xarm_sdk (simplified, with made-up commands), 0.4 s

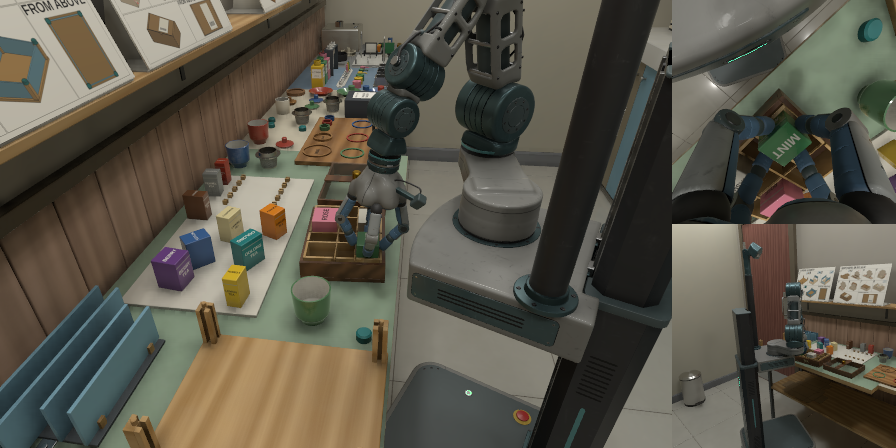R 278 92 79, 10 11 -99, 88 46 14, 40, tips 0 -29 157, 32 0 157, 0 30 157, -32 0 158. Base. Camera -85 760 600, 47 -70 -54, -84 -54 -2
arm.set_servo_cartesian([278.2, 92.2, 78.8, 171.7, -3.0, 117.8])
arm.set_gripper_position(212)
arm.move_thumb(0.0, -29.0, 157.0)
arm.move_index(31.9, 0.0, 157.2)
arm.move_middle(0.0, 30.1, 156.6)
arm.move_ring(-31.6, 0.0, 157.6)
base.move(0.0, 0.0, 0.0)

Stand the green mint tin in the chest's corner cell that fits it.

arm.set_servo_cartesian([278.2, 92.2, 77.3, 171.6, -3.0, 117.8])
arm.set_gripper_position(141)
arm.move_thumb(0.0, -28.5, 157.1)
arm.move_index(30.4, 0.0, 156.7)
arm.move_middle(0.0, 29.1, 156.2)
arm.move_ring(-30.2, 0.0, 157.1)
